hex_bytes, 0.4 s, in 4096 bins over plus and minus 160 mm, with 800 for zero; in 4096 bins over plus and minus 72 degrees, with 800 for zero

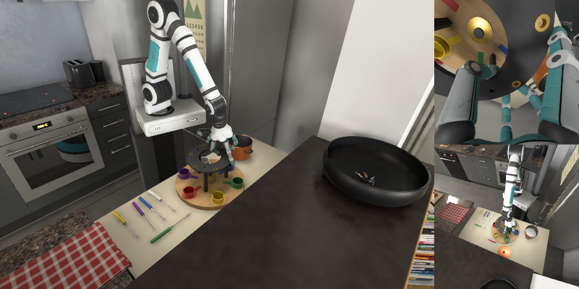R 38 638 921, 17 98 13, 80 -21 56, 45, tips 0 -34 147, 99 -30 140, 18 23 145, -18 22 146, -102 -32 139. Base. Camera 809, 0 55 83, 100 0 0

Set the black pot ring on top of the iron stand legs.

7F97FA84F806802808D00800800800800800800800800800800800800800800800800800800
